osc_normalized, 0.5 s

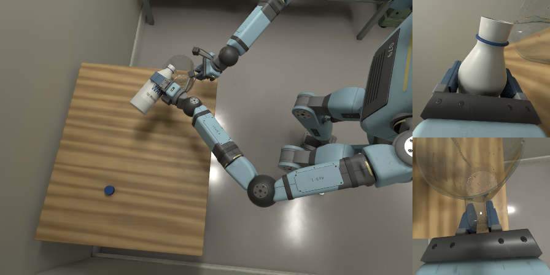R 755 76 90, 63 22 -74, 33 -94 0, 22. L 874 212 177, 95 -31 0, -3 -8 -100, 73. Camera 518 630 1087, 11 -28 -95, -94 -34 0

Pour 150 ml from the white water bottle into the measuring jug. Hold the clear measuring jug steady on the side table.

[0.000, 0.000, 0.000, 0.000, 0.000, 0.000, 0.70, 0.000, 0.000, 0.003, 0.006, -0.002, 0.000, -0.39]
